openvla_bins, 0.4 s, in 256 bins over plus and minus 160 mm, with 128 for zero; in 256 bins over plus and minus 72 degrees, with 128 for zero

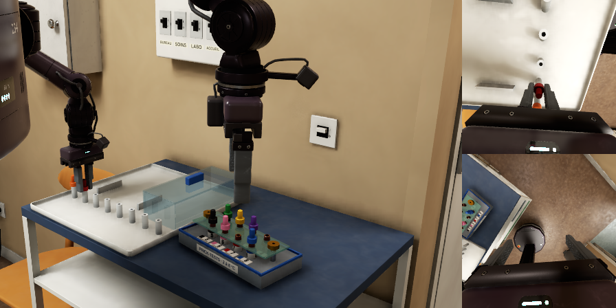R 11 33 748, -2 95 31, 5 31 -95, 110. L -413 90 1505, -2 95 31, -63 23 -74, 20. Base. Camera 620, 2 -95 -31

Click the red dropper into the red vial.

128 128 128 128 128 128 255 128 108 122 128 128 128 0 128 128 128
